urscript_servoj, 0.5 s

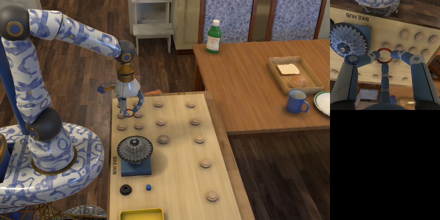R joints 31 -9 48 129 9 58 -58, 335 106 181, 0 1 -100, 35 94 1, 28, tips 0 -21 146, 20 12 146, -19 11 146. Torso joints 528. Base. Camera 353 -826 995, 9 75 -66, 99 -11 1
servoj([0.5490, -0.1584, 0.8351, 2.2460, 0.1542, 1.0043, -1.0151])
rq_move(205)
set_thumb([0.000, -0.021, 0.146])
set_index([0.020, 0.012, 0.146])
set_middle([-0.019, 0.011, 0.146])
set_torso([0.528])
set_base([0.000, 0.000, 0.0000])

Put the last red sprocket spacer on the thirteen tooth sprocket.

servoj([0.6423, -0.1291, 0.5950, 2.2630, 0.0907, 0.9904, -1.3126])
rq_move(231)
set_thumb([0.000, -0.013, 0.143])
set_index([0.010, 0.006, 0.141])
set_middle([-0.009, 0.005, 0.141])
set_base([0.000, 0.000, -0.0001])
